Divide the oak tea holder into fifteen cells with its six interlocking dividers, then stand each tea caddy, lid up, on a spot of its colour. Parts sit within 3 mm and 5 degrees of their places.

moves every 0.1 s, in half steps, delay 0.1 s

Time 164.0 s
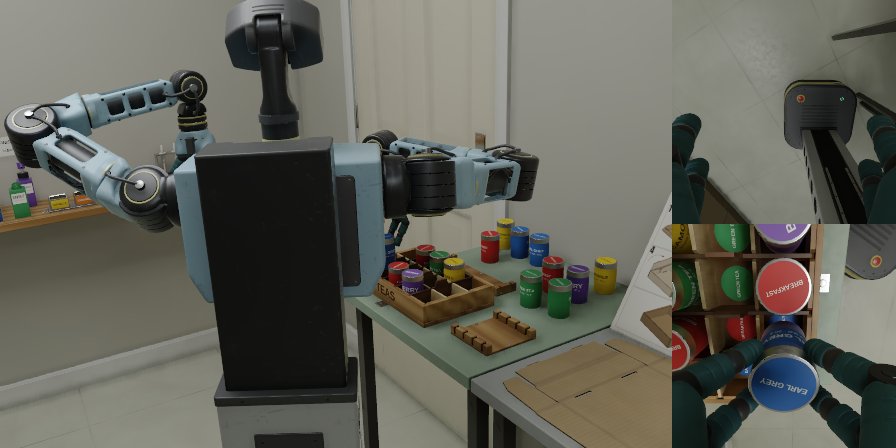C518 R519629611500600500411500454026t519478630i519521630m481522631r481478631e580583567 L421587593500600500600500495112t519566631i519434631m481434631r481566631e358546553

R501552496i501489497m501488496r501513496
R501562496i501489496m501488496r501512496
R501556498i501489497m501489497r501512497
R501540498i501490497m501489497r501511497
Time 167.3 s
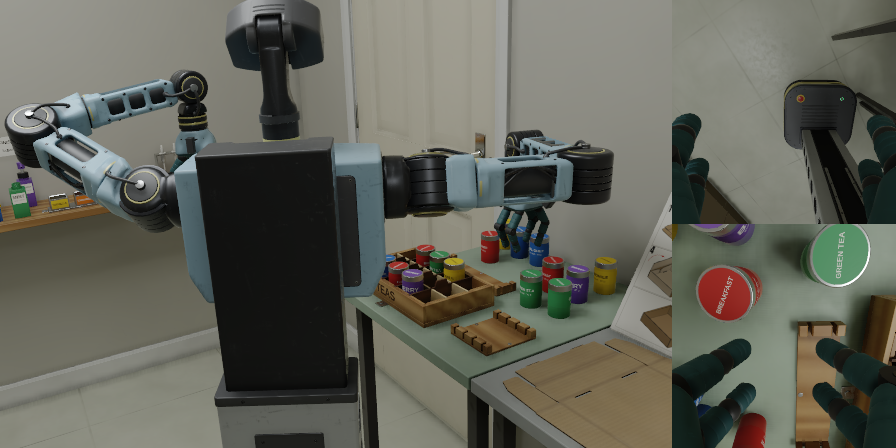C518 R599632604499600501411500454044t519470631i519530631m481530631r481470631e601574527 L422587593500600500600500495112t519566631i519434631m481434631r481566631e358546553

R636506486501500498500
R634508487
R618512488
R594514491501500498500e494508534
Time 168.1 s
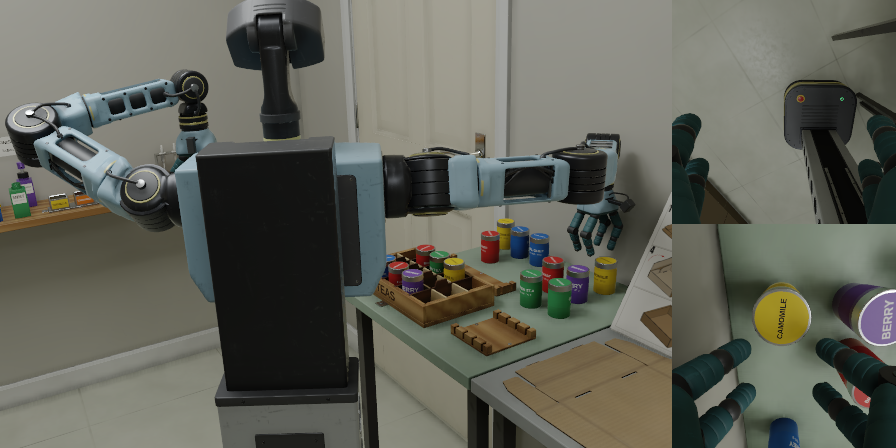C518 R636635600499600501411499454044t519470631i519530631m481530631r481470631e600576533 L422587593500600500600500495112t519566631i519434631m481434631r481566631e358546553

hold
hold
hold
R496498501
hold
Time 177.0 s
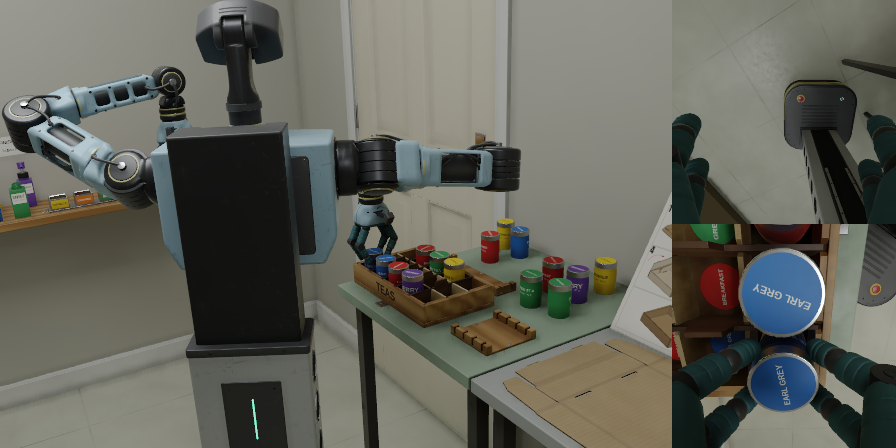C518 R512642623499600500411499454031t519476630i519523630m481524630r481476630e577583582 L402587631500600500600500496112t519566631i519434631m481434631r481566631e339546590

R500476500t499495501i500506501r500495501
R499480497m500504501
hold
Ri500501500
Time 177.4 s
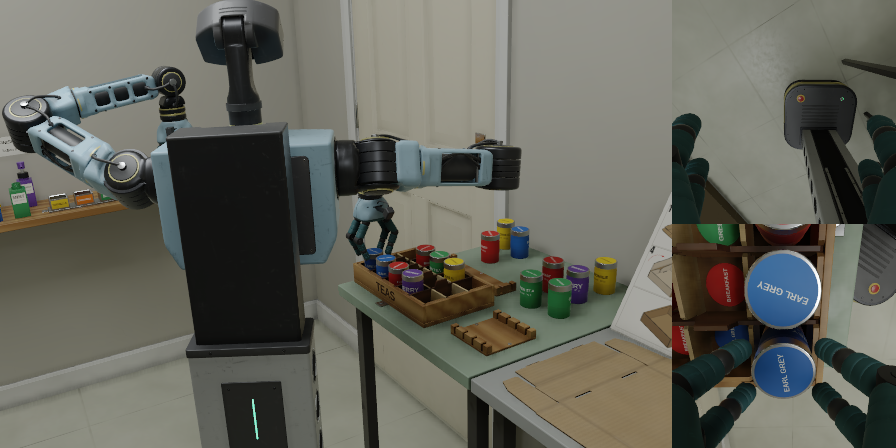C518 R512638623499600500411499454043t518470631i519529631m481530631r481470631e577582582 L402587631500600500600500496112t519566631i519434631m481434631r481566631e339546590

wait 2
R508476501
R520456505
R555454517
R591468530
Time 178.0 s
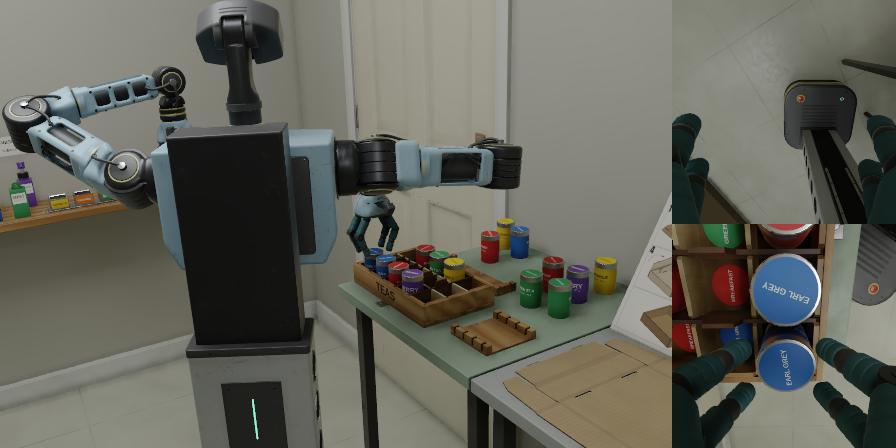C518 R514635624499600500411499454044t518470631i519530631m481530631r481470631e577581581 L402587631500600500600500496112t519566631i519434631m481434631r481566631e339546590

R620486540
R629494543
R632498542
R629498543
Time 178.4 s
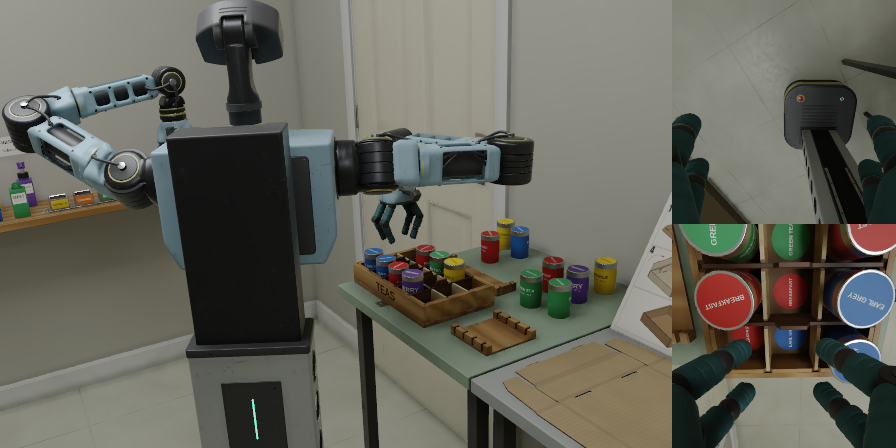C518 R531631630499600499411499454044t518470631i519530631m481530631r481470631e581576571 L402587631500600500600500496112t519566631i519434631m481434631r481566631e339546590

R629500543
R629500543
R630502541
R630504541
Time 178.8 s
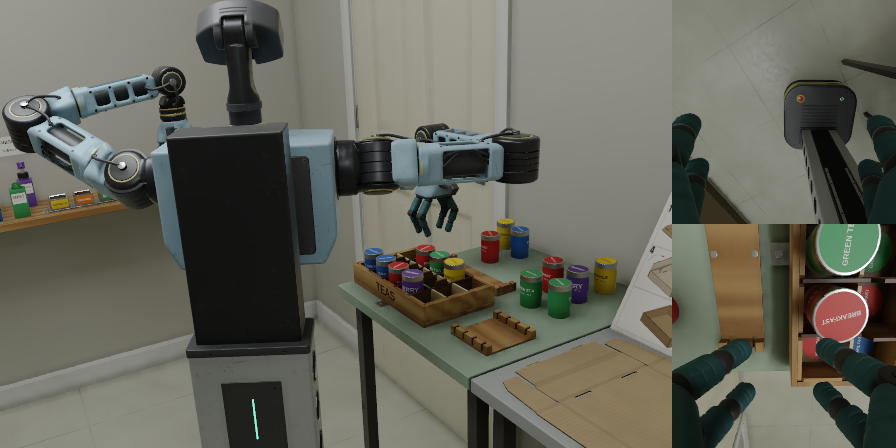C518 R554631637499600499411498454044t518470631i519530631m481530631r481470631e582574566 L402587631500600500600500496112t519566631i519434631m481434631r481566631e339546590

R629506543503500497500
R625510542
R610514536
R589518529e494506534
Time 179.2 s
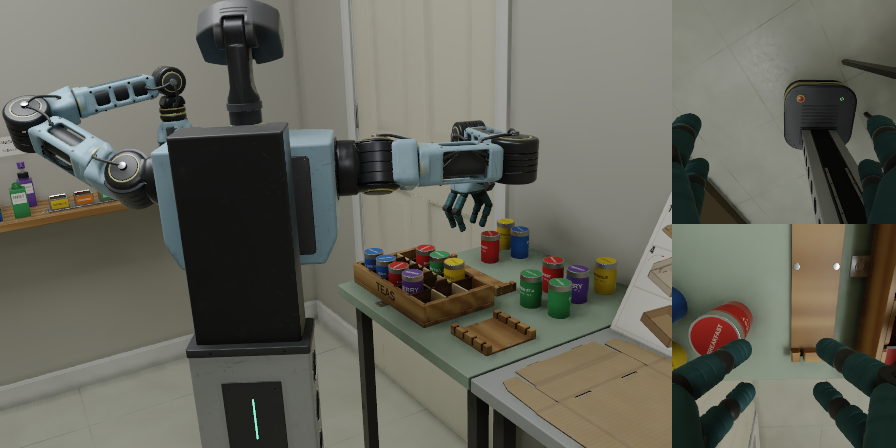C518 R576632645499600500411499454044t518470631i519530631m481530631r481470631e581575569 L402587631500600500600500496112t519566631i519434631m481434631r481566631e339546590

R555514517
hold
hold
hold
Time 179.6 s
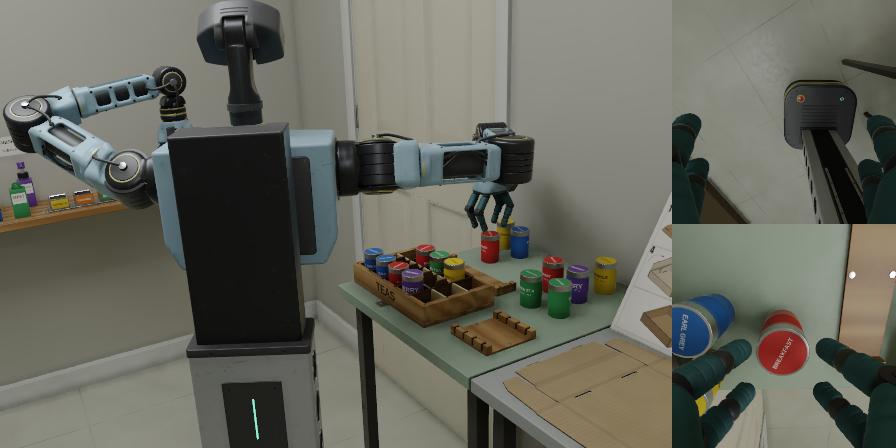C518 R588635649499600500411499454044t518470631i519530631m481530631r481470631e580576573 L402587631500600500600500496112t519566631i519434631m481434631r481566631e339546590

hold
hold
R501522498
R501542496
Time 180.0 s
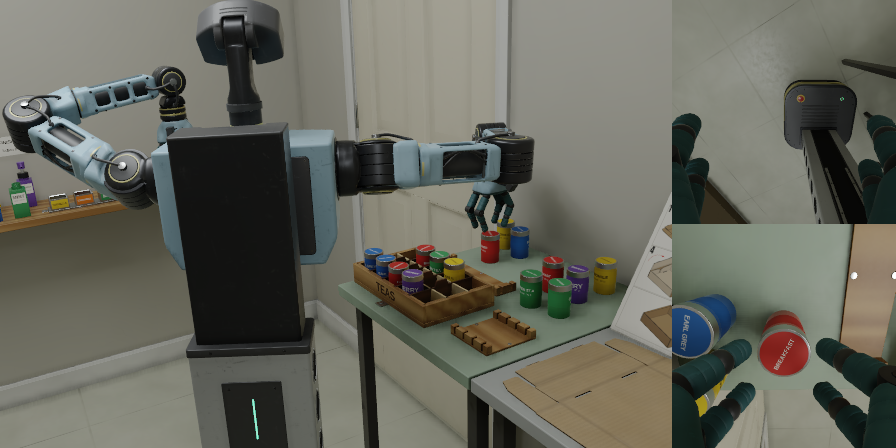C518 R588635649500600500411500454044t518470631i519530631m481530631r481470631e580576573 L402587631500600500600500496112t519566631i519434631m481434631r481566631e339546590

R501550496
R499542496t500505500i500495500m500495500r500506500
R499526497
R499514497t500505500i500495500m500495500
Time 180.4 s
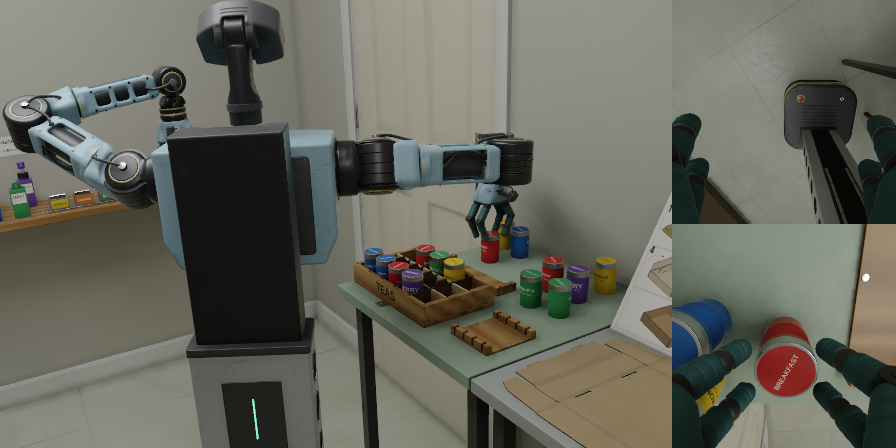C518 R589642649500600500411500454042t518471631i519529631m481530631r481471631e580577573 L402587631500600500600500496112t519566631i519434631m481434631r481566631e339546590

Rt500505500i500495500m500495500r500505500
Rt500505499i500492498m500491498r500509498
Rt500513496i500480494m500480493r500520493
Rt500514495i500477492m500477491r500523491
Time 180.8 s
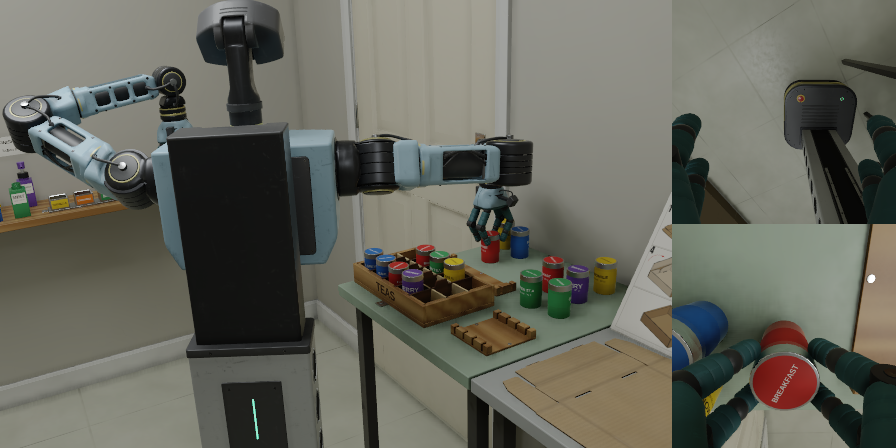C518 R589644649500600500411500454031t518477631i519524631m481524631r481477631e580578573 L402587631500600500600500496112t519566631i519434631m481434631r481566631e339546590

Rt500511496i500482494m500482494r500519493
Rt500509497i500485495m500485495r500516495
Rt500508498i500487496m500487496r500514496
Rt500507498r500513496
R496496499i500488496m500488496
Rr500513496
hold
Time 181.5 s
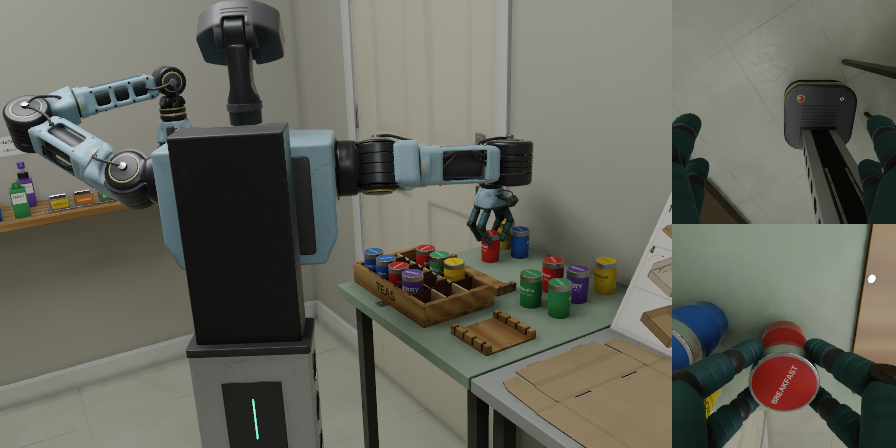C518 R589644649500600500411500454027t519478630i519522630m481521630r481479631e580578573 L402587631500600500600500496112t519566631i519434631m481434631r481566631e339546590

hold
R495470496t500507498i500489496m500489496r500512496
R487442495
R462414489
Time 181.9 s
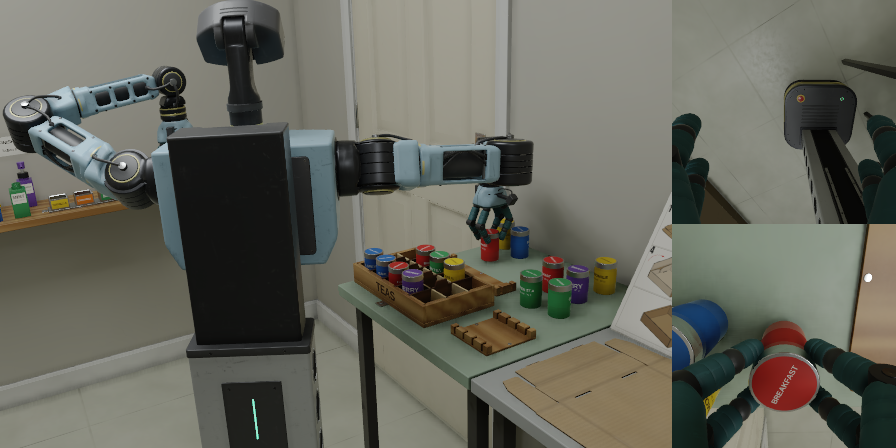C518 R588642649500600500411500454027t519479630i519522630m481522630r481479631e580578573 L402587631500600500600500496112t519566631i519434631m481434631r481566631e339546590

R433410481
R401426474i500487496m500487496r500514495
R381452469498500499500t499508498
R368476467i500486496
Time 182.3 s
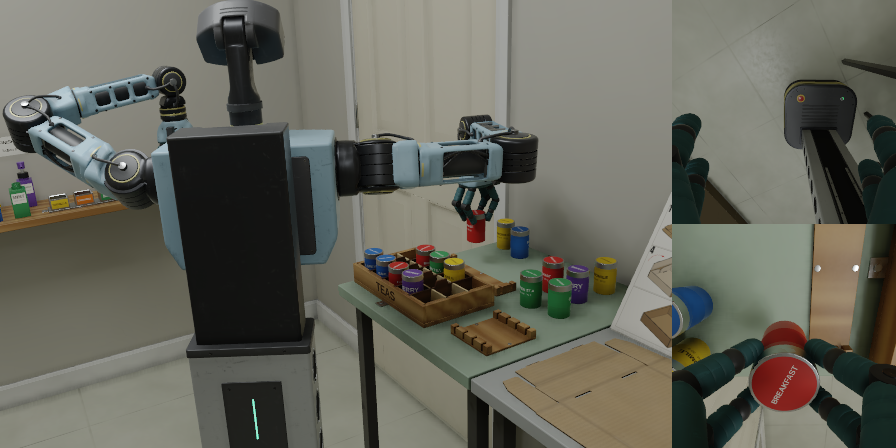C518 R576628646501600501411501454027t519479630i519522630m481522630r481479631e581574569 L402587631500600500600500496112t519566631i519434631m481434631r481566631e339546590

R364490465
R362500465
R364506465
R378512468
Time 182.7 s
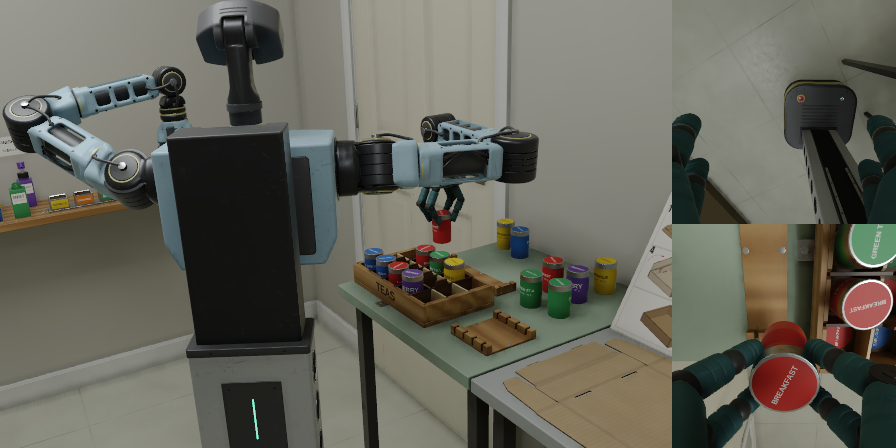C518 R553626640501600501411501454027t518479630i519522630m481522630r481479630e581574569 L402587631500600500600500496112t519566631i519434631m481434631r481566631e339546590

R399516473t500507498i500487496r500513496
R436512482
Ri500488497m500488497
hold
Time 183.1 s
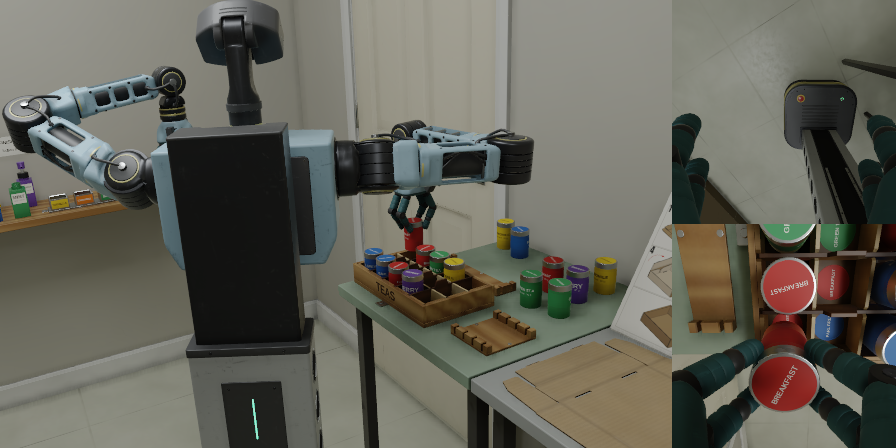C518 R538628637501600500411501454027t519479630i519522630m481522630r481479631e580576573 L402587631500600500600500496112t519566631i519434631m481434631r481566631e339546590

R499500497
R499500497499500502500
R499504497t500506498m501489496r501512496
R501522498i501489497m501489497r501511497
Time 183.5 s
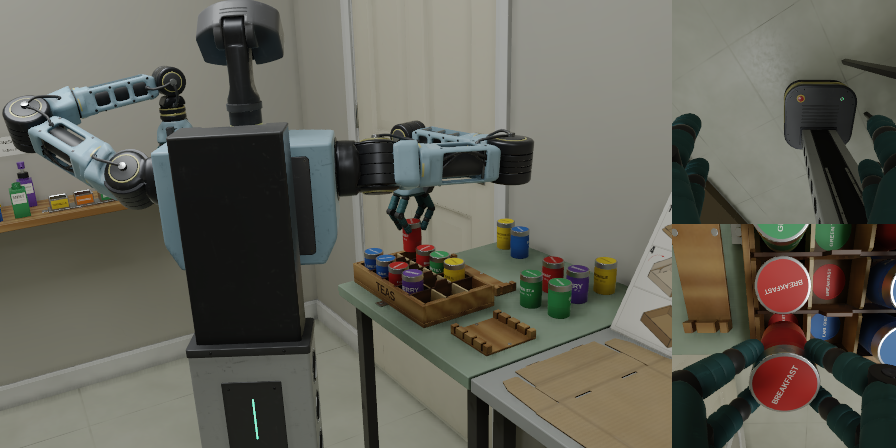C518 R537629636500600500411500454027t519479630i519522631m481522631r481479631e580576573 L402587631500600500600500496112t519566631i519434631m481434631r481566631e339546590

R501544498i501489497r501511497
R501558498m501489497r501511497
R499560497
R499548497i501488496r501512496
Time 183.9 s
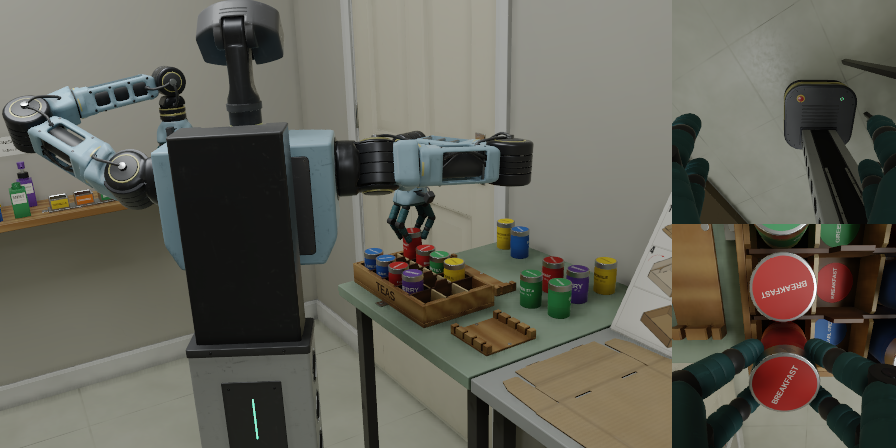C518 R537635636500600500411500454027t519479630i519522631m481522631r481479631e580578573 L402587631500600500600500496112t519566631i519434631m481434631r481566631e339546590

R501532498t500505499i501491497m501491497r501509497
R501516498t500502499i500497499m500497499r500503499
Rt500499500i500501500m500501500r500499500
R499498497t500497500i500503500m500503500r500497500
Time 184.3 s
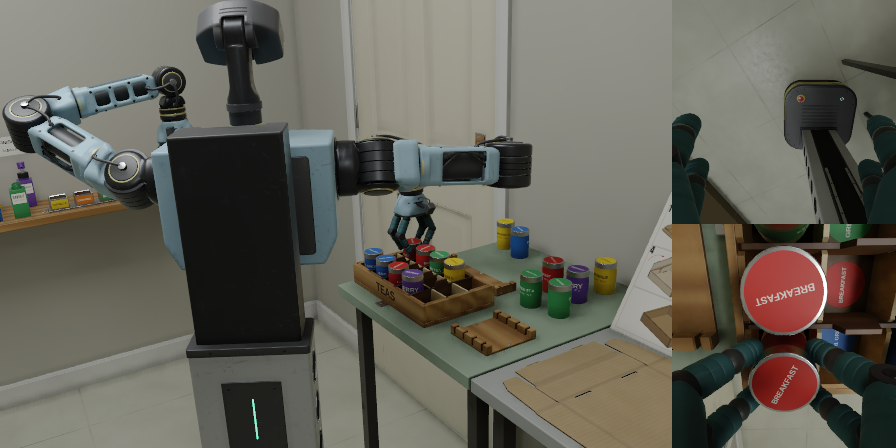C518 R537642636500600500411499454028t519478630i519523631m481522631r481478631e580579573 L402587631500600500600500496112t519566631i519434631m481434631r481566631e339546590

R499492497t500495500i500505500m500505500r500495500
R499482497t500493500i500507500m500507500r500492500
R499476497t500494500
R499480497t500497501i500503500r500496500
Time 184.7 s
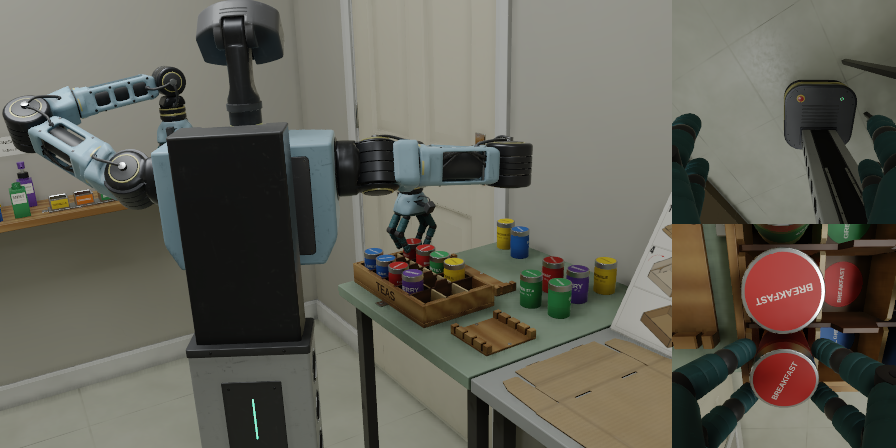C518 R537640636500600500411500454040t519472630i519528631m481528631r481472631e580579573 L402587631500600500600500496112t519566631i519434631m481434631r481566631e339546590

hold
hold
R500498500
hold
R501494498
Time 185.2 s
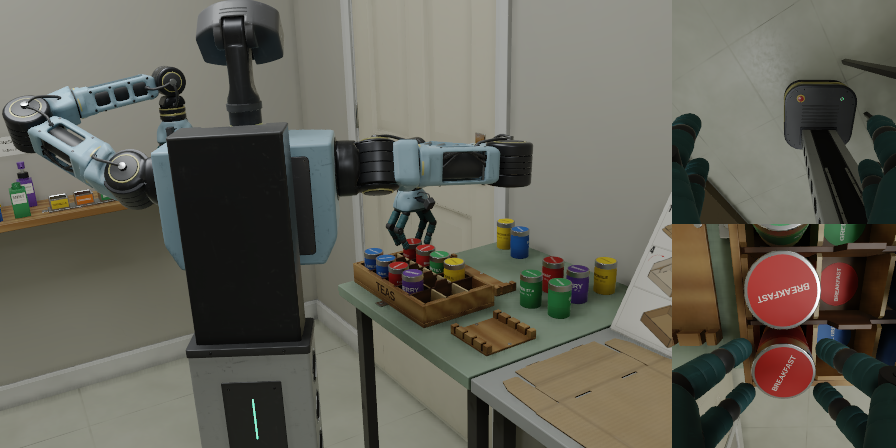C518 R537638636500600500411500454043t519470631i519530631m481530631r481470631e580578573 L402587631500600500600500496112t519566631i519434631m481434631r481566631e339546590

R504476499
R515456501
R547452510
R581462518
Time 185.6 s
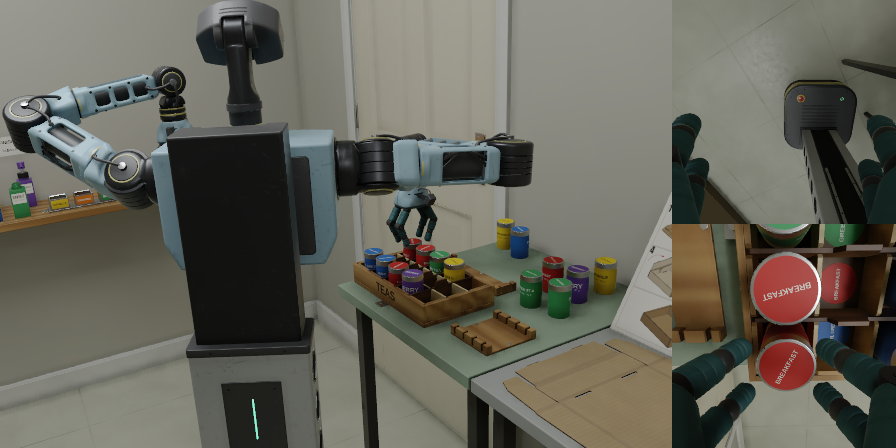C518 R538635637500600500411500454043t519470631i519530631m481530631r481470631e580578573 L402587631500600500600500496112t519566631i519434631m481434631r481566631e339546590

R610480526
R620492527
R624498528
R623498530
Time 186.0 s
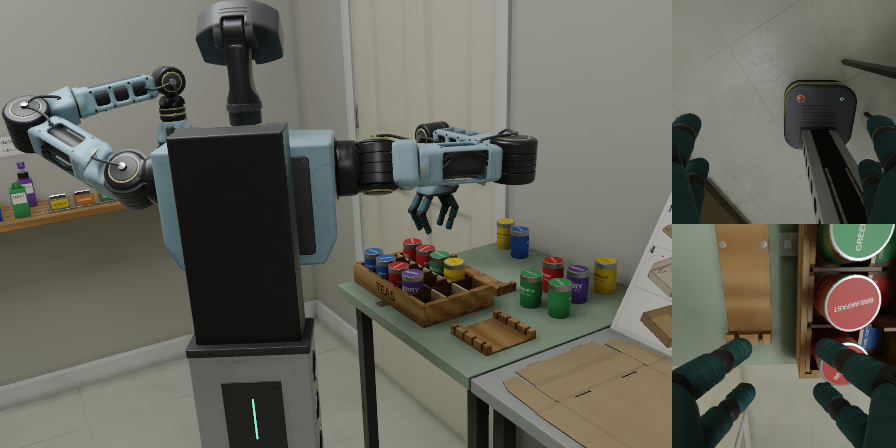C518 R554630640499600500411499454043t519470631i519530631m481530631r481470631e581575569 L402587631500600500600500496112t519566631i519434631m481434631r481566631e339546590

R623500530
R623500530e498500518
R624502528e495500526
R624502528
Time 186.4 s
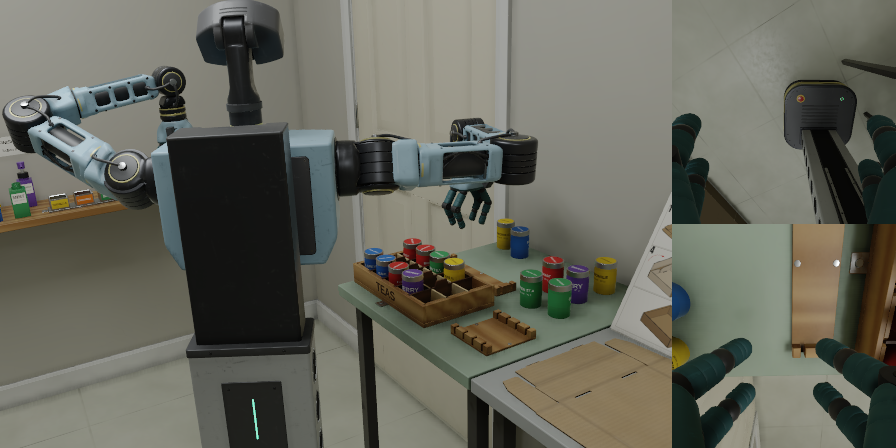C518 R576630646499600499411499454043t519470631i519530631m481530631r481470631e581575570 L402587631500600500600500496112t519566631i519434631m481434631r481566631e339546590

R623506530
R619508529503500497500
R603514525
R583516518
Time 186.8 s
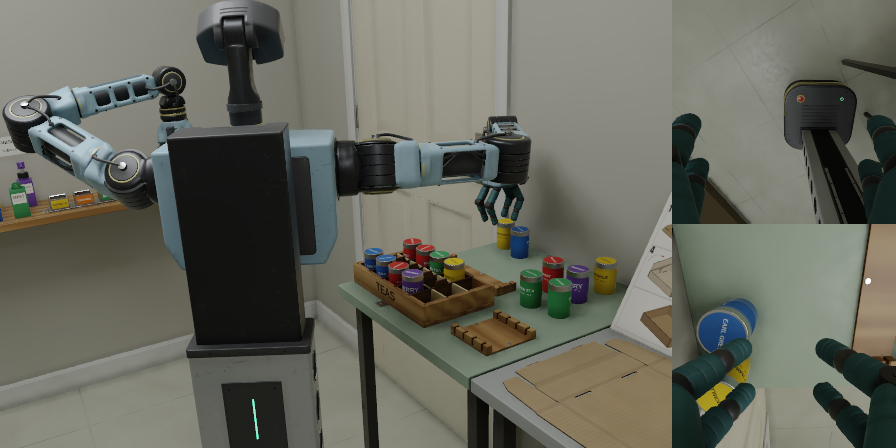C518 R597631651499600499411498454043t519470631i519530631m481530631r481470631e579576577 L402587631500600500600500496112t519566631i519434631m481434631r481566631e339546590

R549514511
hold
hold
R501498498
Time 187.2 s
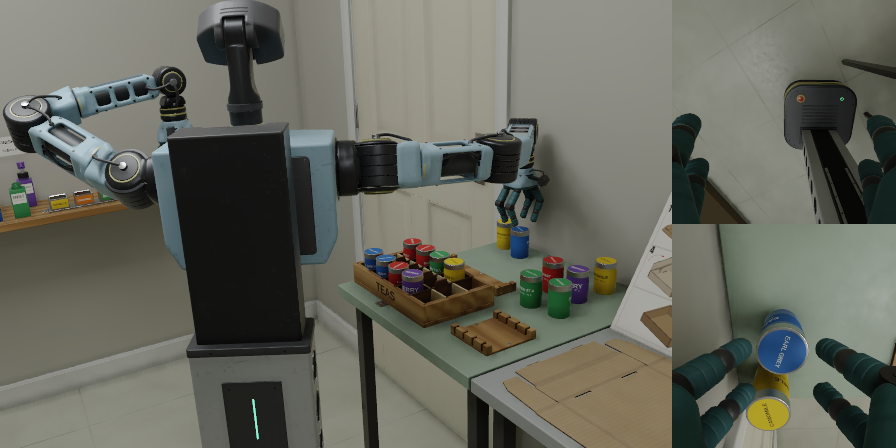C518 R608634654499600500411499454043t519470631i519530631m481530631r481470631e576578584 L402587631500600500600500496112t519566631i519434631m481434631r481566631e339546590

hold
hold
R499520497
R499540496
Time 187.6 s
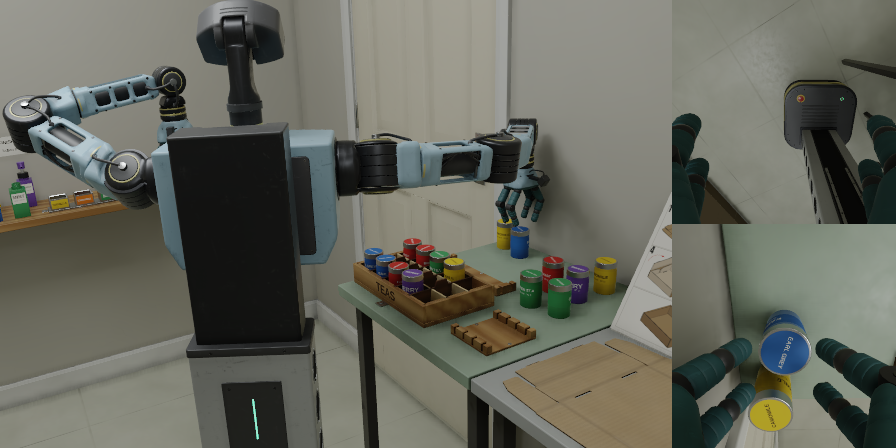C518 R609634654500600500411500454043t519470631i519530631m481530631r481470631e576578584 L402587631500600500600500496112t519566631i519434631m481434631r481566631e339546590

R500548494
R501540496t499505500i500496500m500496500r500504500
R499526497
R498514499t500505500i500496500m500496500r500505500
